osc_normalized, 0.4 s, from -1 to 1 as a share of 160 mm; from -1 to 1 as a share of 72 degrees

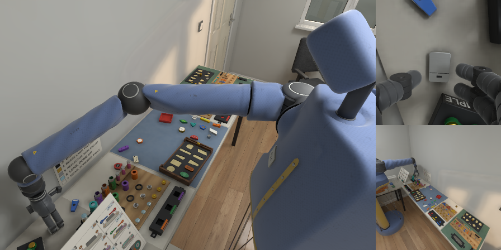R 958 32 885, 0 0 -100, -85 53 0, 46, tips 0 -35 176, 15 33 178, -15 34 178. Base. Camera 383 504 1901, 6 -77 -63, -99 -14 7

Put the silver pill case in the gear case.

[-0.016, -0.008, -0.135, 0.001, 0.001, 0.013, 0.39, 0.000, 0.000, 0.000, 0.000, 0.000, 0.000, 0.000, 0.000, 0.000, 0.000, 0.000, 0.000]
